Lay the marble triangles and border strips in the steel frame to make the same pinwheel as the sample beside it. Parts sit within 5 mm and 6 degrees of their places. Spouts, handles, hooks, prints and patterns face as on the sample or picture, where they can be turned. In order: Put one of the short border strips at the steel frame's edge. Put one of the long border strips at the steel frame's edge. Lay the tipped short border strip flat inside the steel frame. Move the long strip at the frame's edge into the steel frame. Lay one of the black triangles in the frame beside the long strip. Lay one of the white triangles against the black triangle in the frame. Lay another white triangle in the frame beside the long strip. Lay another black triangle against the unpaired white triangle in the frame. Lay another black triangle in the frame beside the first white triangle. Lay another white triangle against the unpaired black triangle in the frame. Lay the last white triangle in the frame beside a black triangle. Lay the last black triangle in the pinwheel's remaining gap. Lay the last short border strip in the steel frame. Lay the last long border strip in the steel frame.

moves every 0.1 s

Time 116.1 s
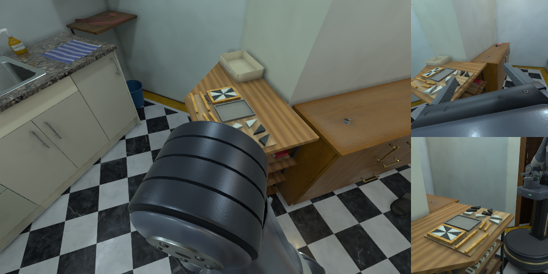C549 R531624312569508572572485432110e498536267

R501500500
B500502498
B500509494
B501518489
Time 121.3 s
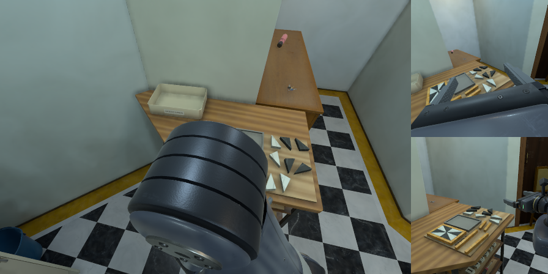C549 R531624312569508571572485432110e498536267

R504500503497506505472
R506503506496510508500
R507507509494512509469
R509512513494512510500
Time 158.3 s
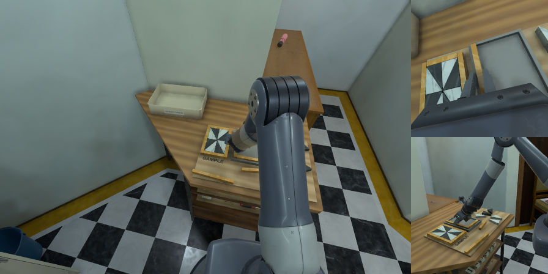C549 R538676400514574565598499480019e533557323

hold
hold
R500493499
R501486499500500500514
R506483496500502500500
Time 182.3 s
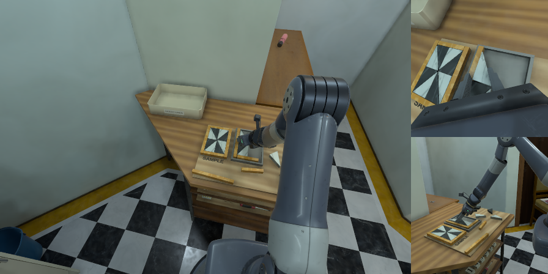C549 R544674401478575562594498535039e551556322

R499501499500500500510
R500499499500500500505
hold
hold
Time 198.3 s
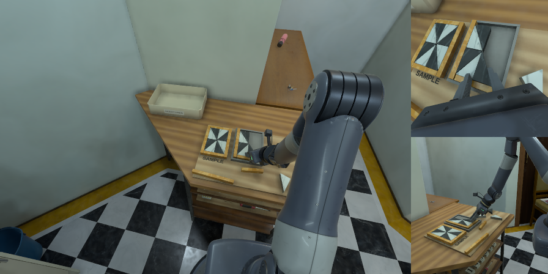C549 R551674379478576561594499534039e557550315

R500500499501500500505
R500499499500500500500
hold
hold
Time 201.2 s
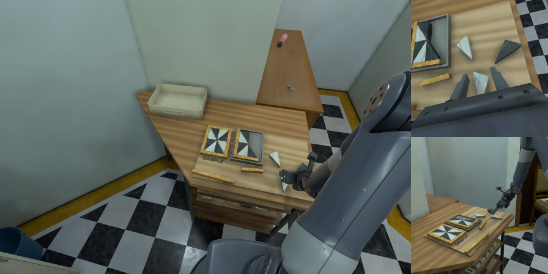C549 R585671350506579561600499493051e572543300

hold
hold
R500506499
R501512499
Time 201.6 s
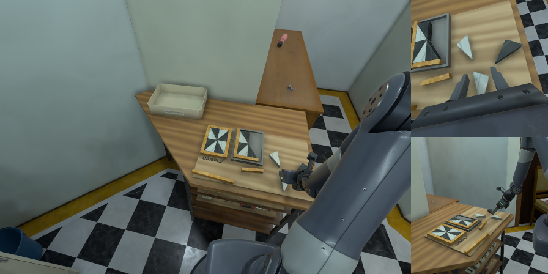C549 R585672351505579561600499493051e572543301

R501514500
R500511500
R500507499
R500503499
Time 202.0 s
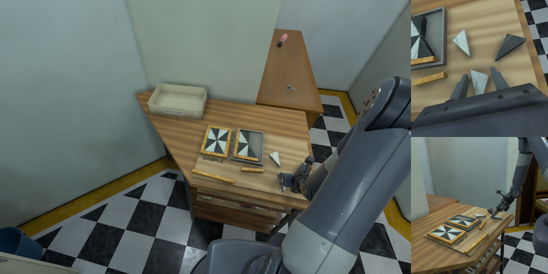C549 R585677350505579561600499493051e575548304

R500501500
hold
hold
R500499499500500500477
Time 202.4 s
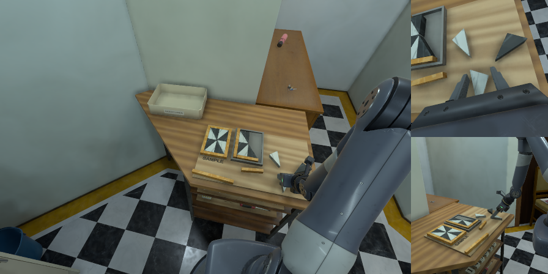C549 R585678351505579561600499493051e575548305

hold
hold
hold
hold
hold
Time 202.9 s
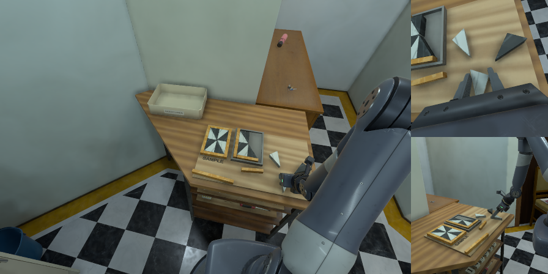C549 R585678350505579561600499493039e575548305

R500493500
R499485501500499500500
R496477504500497500500
R493473510500495500500
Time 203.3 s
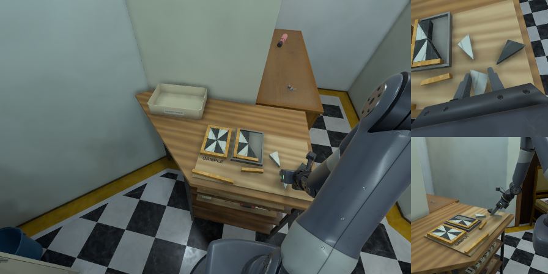C549 R584671352503579561600499496039e572543301

R487475521500492500500
R480481530501490500500
R474488538501490500500
R472494543500490500500
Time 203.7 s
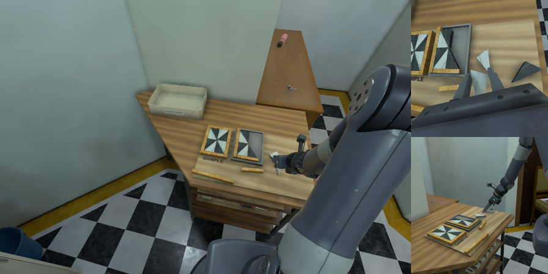C549 R575664366495579561600499510039e564540299

R470498546500489500500
R471501545500489500500
R472504542500489501500
R474506539500490501500
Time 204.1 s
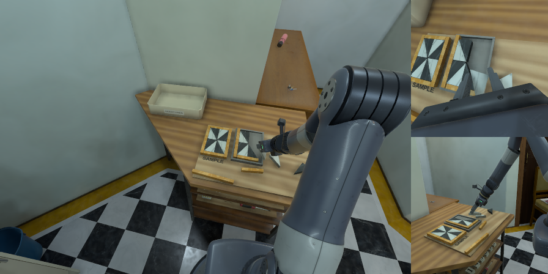C549 R562665385485579559597499526039e559545309

R481508528501491500500
R488508516501492500500
R495505506
hold
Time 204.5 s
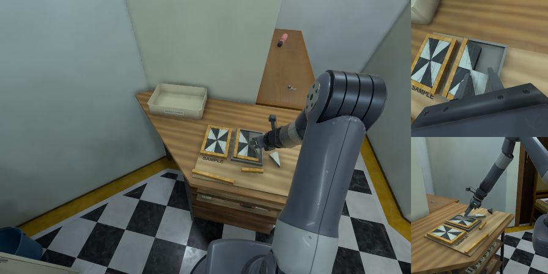C549 R558669392480579558594499534039e558550315

hold
hold
hold
R501503499
R501508499
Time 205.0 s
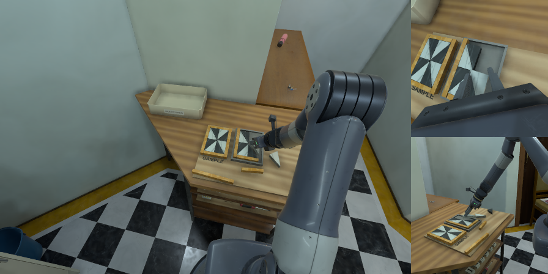C549 R558669392480579558594499534039e558550316

R501511499
R501510499
R500507499
R499504498
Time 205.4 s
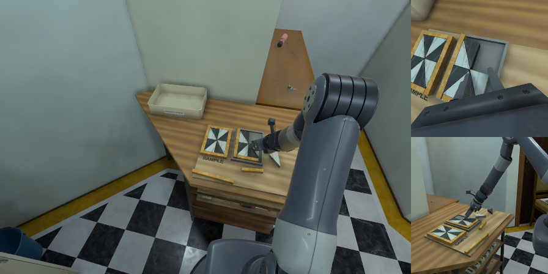C549 R558674392480579558594499534039e559553318

R499501498
R499500498500499500510
R500500499500499500505
hold
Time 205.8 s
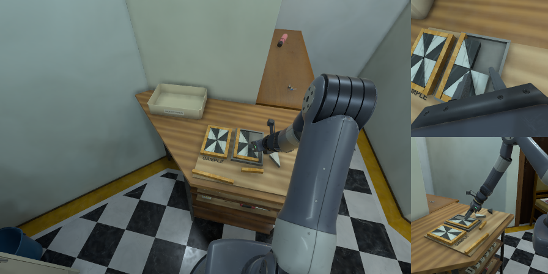C549 R558675392480579558594499535045e559554319

hold
R500499499
hold
hold
R500493499
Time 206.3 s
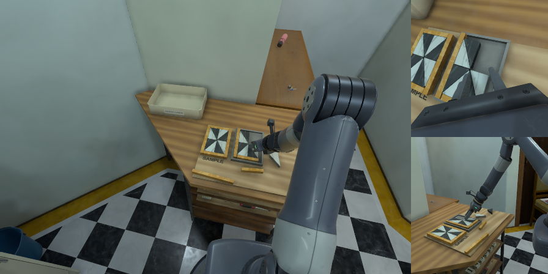C549 R558674392480579558594499535044e559554319

R501486499500501500507
R504486498500504501500
R507491496501507501500
R515493492502510500500
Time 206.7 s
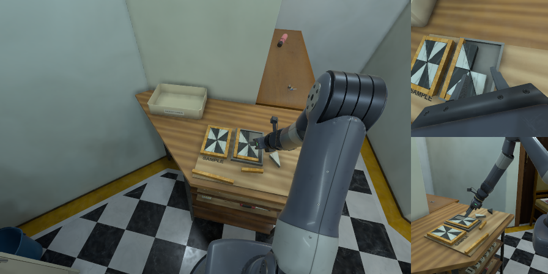C549 R559670391482579559595499530051e558550315

R521495488502512500500
R527497486501513501500
R529499485501513501500
R530502485502514500500
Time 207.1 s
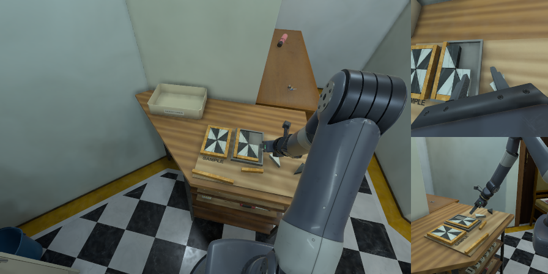C549 R572668385495577564600500509051e561548312

R527504486502513499500
R520505489502512500500
R512505493501510500500
R506504497501506500500
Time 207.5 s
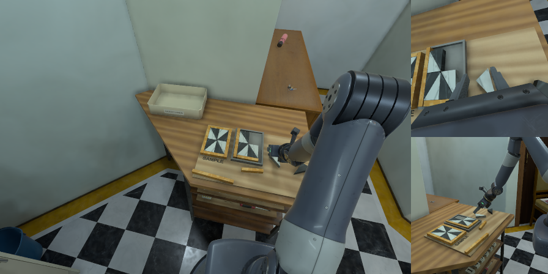C549 R579671381505575566600499492051e564549312

R502501499
hold
hold
R500506499
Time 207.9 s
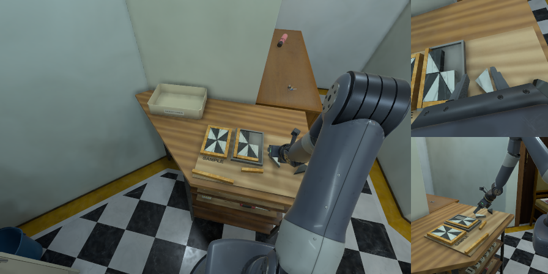C549 R580671381506575566600500492051e564549312

R500512499500500499500
R500514499
R500511500
R501507500
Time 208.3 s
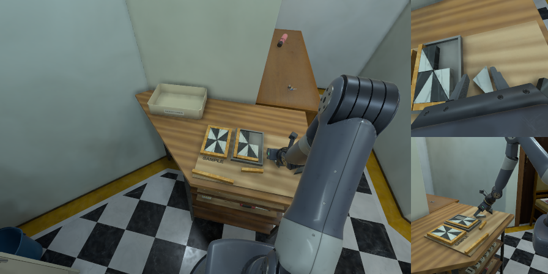C549 R580677381506575566600499492051e565553316

R500503499
R500500499
hold
R500499499500499500477
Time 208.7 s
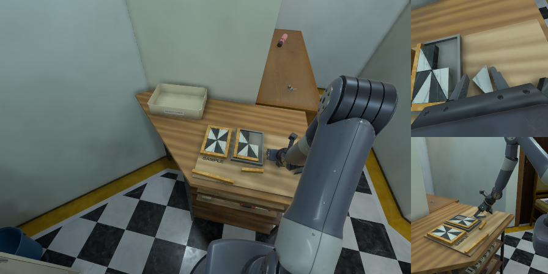C549 R580677381507575566600499492051e565554316

hold
R500499500500500500500
hold
hold
hold
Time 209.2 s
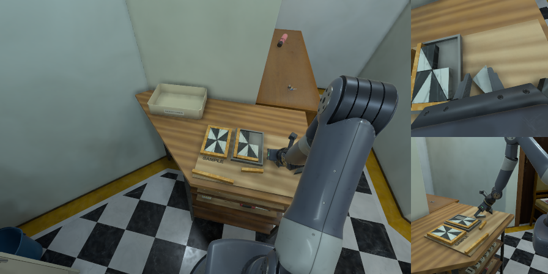C549 R580677381506575566600499492039e565554316

R500493499
R500485499500501500500
R499478502500503501500
R496475505499506502500
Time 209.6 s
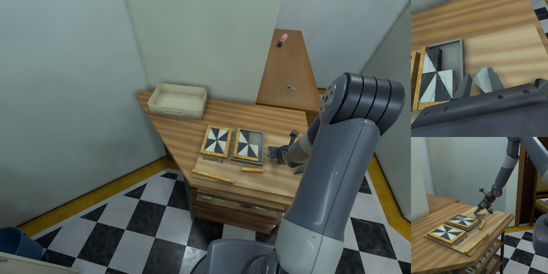C549 R579672382507575566600499490039e564550313

R492477511497509503500
R488483517495511503500
R485490522495512502500
R483494524496512502500
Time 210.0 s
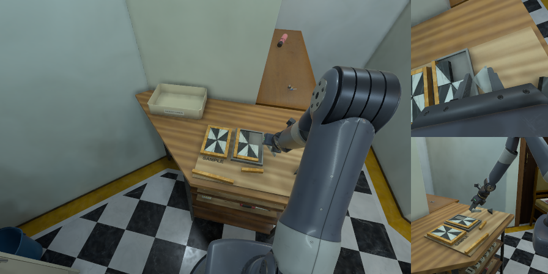C549 R575665389514579559597502475039e556546311

R482497526498512501500
R483498526499513499500
R484500526500515498500
R484502526501516498500
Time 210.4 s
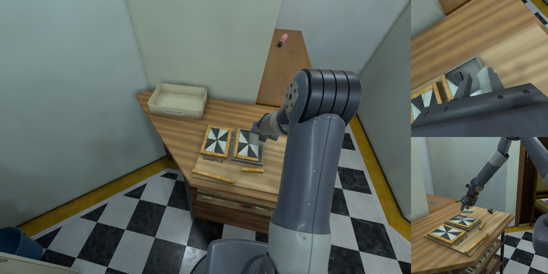C549 R568664399523581554591501459039e547550317

R485503525503516497500
R487504522504516496500
R491506515504515496500
R495506508504513497500
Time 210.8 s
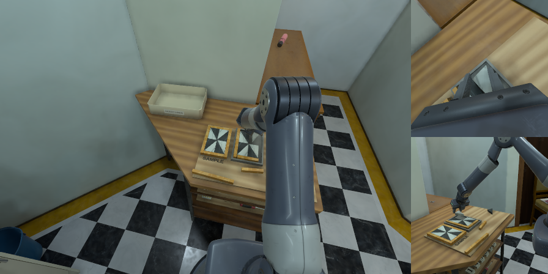C549 R562666409539577550578500438039e539559325

R498503503503508498500
hold
hold
hold
hold
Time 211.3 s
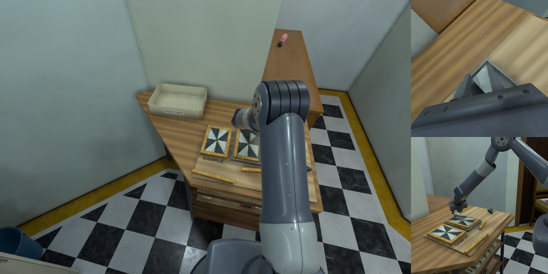C549 R561668411546575548572500431039e537561327

R501504499499500501500
R501509499
R500511499
R500510499
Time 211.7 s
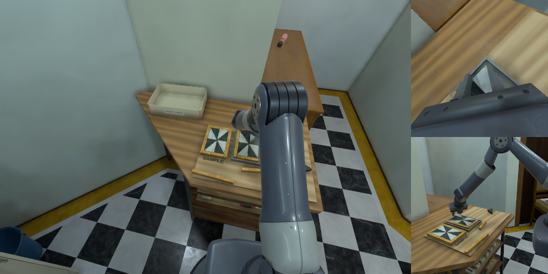C549 R561672411545576547572500431039e537563328

R500507499
R500504499
R499501499
R499500499500500500510
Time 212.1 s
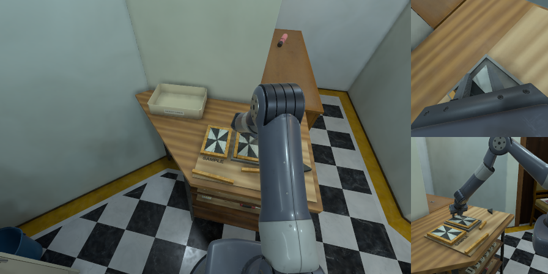C549 R561674411545576547572500431039e537565329

R500499499500500500505
hold
hold
hold
hold
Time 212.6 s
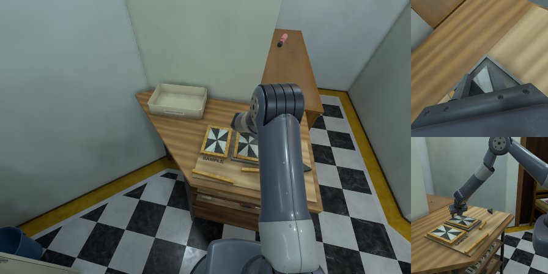C549 R561674411545576547572500431044e537565329

R500493498
R501487498500500500507
R504486495498502502500
R510490490495505505500
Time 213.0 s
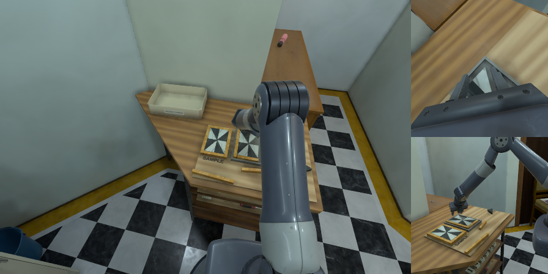C549 R562670410545578544570500429051e537562328

R518492482494508507500
R527493473493509509500
R534494467492510510500
R538496464492510510500
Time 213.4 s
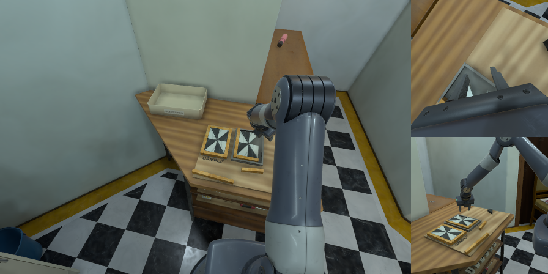C549 R574668398539587529560500420051e545556323

R540497462492510511500
R539498462493510511500
R539500464494510511500
R539502463494510511500
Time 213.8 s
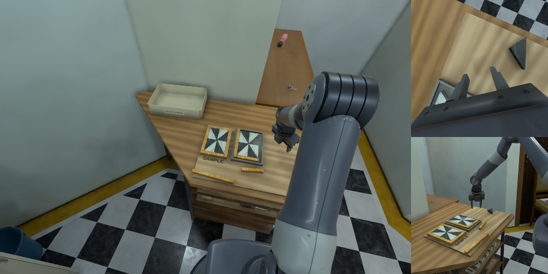C549 R592668382527595515547500412051e557552317

R538503464494510511500
R537504465495510512500
R534506468495510512500
R529507472496510511500
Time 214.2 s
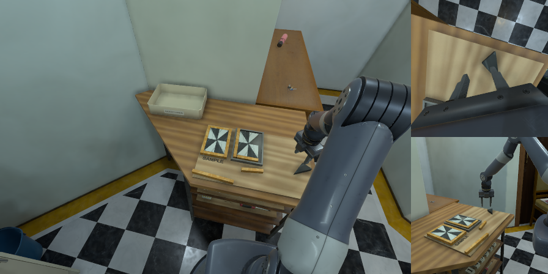C549 R607670368511599505533501406051e570552312

R519508480497509510500
R511507488497507509500
R504504494498504505500
R501501498
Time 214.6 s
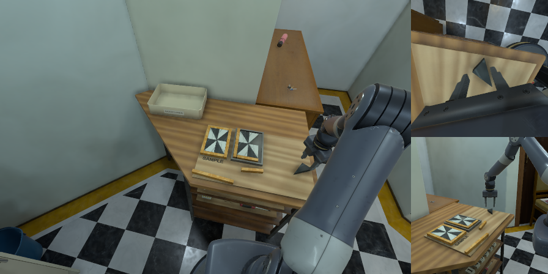C549 R611673363501600501525501403051e578555312

hold
hold
R500506499
R500513499
R500514499
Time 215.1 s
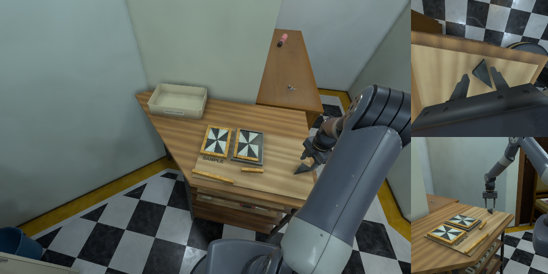C549 R612676363501600501525500403051e578557313

R500511500
R499507500
R499503499
hold
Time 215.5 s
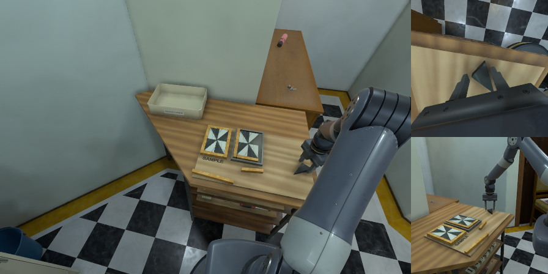C549 R611679363501600501525500403051e579559314

hold
R500499499500500500477
hold
hold
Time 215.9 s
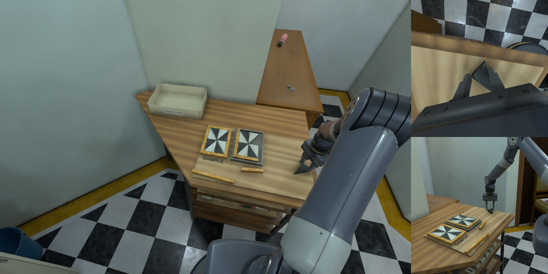C549 R611679363501600501525500403040e579559314

hold
hold
hold
R500493500
R499485500
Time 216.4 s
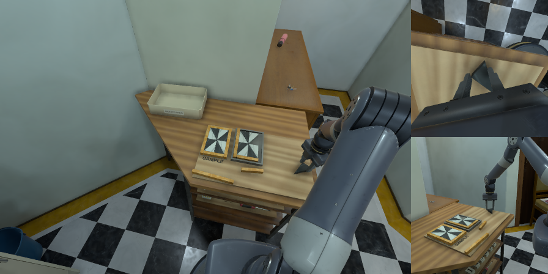C549 R611678363501600501525500403039e579558314

R495477502500504500500
R490474505500508500500
R482477510500513500500
R474482515500517500500
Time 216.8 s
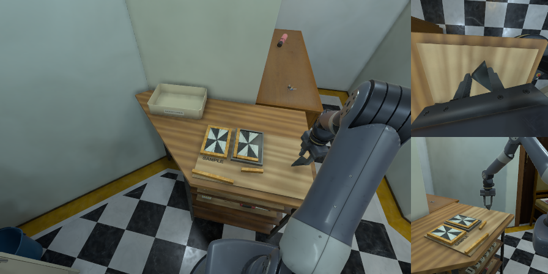C549 R606668367502600501510501401039e574553312

R467488520500518500500
R463492523500518500500
R461496524500518500500
R461497523501518501500
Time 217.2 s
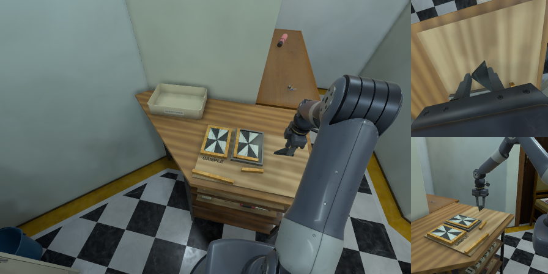C549 R589665377502600501483501402039e566553315

R462499523501518501500
R462500523500518500500
R461502524500518500500
R462503523501518500500
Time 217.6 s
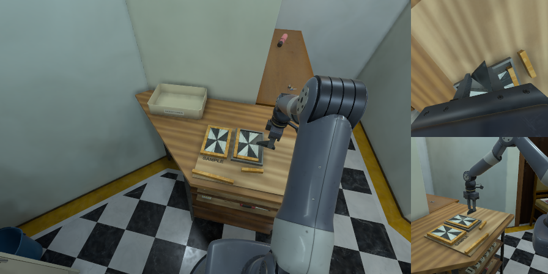C549 R573666388502600501457502410039e557556321

R466505520501518500500
R471506517500518501500
R480507512500516501500
R488507508501515500500
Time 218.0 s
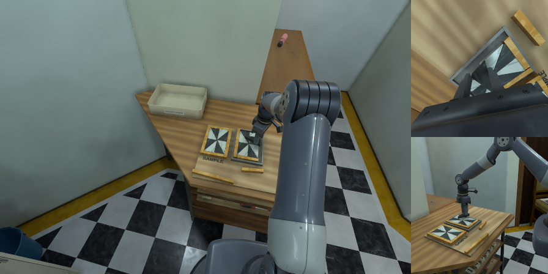C549 R562670395502600501435502424039e551561326

R495503503501521500500
R498500500501528500500
R500499499500538501500
R500498499500546501500
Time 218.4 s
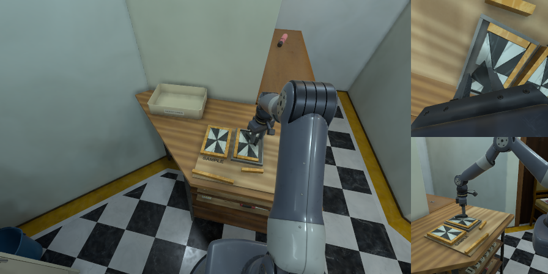C549 R560670396502600502411502455039e550562327

R501498499500549500500
R501498499501549500500
R500499499501550501500
R500499499501548501500
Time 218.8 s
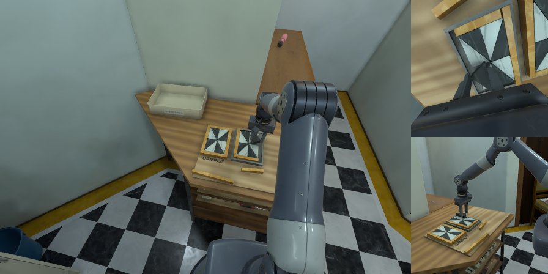C549 R561670396501600502407500536039e550562327

R500499499500542500500
R500499499500533500500
R500499499500519500500
R501498499
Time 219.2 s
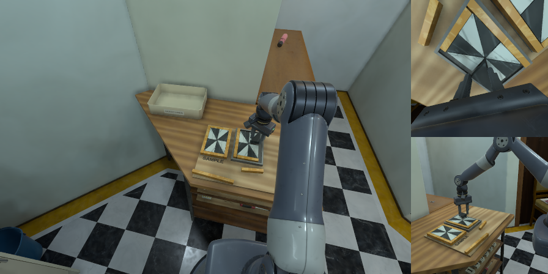C549 R560671395502600501428500569039e550562327

hold
hold
R501503500501500501500
R501507500501501501500
R501510499
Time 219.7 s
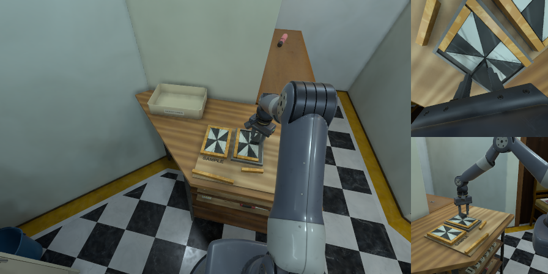C549 R561672396501600502428499569039e551563327

R500509499
R499507499
R498504499
hold
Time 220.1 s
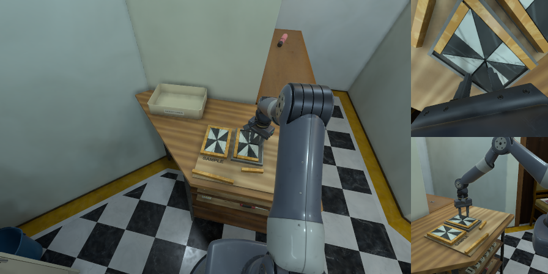C549 R561676396501600502428499570039e551565329

R499500499500500500510
R500499499500500500505
R500499499
hold
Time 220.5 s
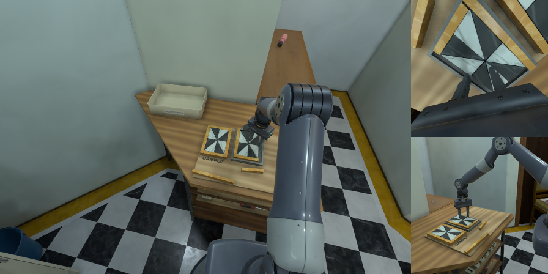C549 R560676396501600502428499570044e551565329

hold
hold
R500494499
R500489499500498500486
R500491499500488500500
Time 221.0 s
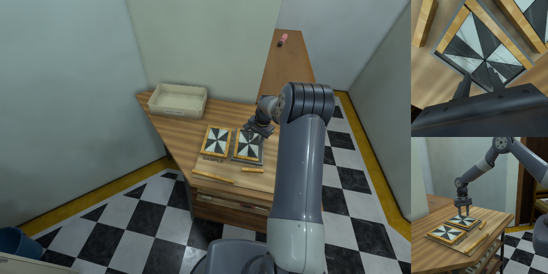C549 R560673396501600502426499567037e551563328

R501497499500475500484
R501500499500464500500
R500499499500457500500
R500499499500453500500
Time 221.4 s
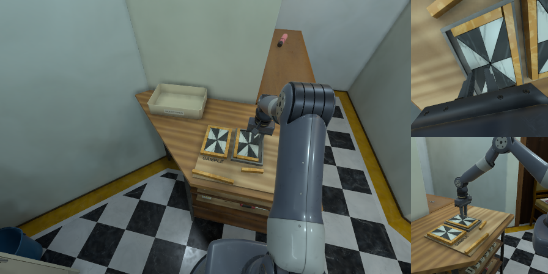C549 R560673396500600502402500518026e551563328

R500499499501452500500
R500499499501452499500
R500499499500454499500
R500499499500461500500
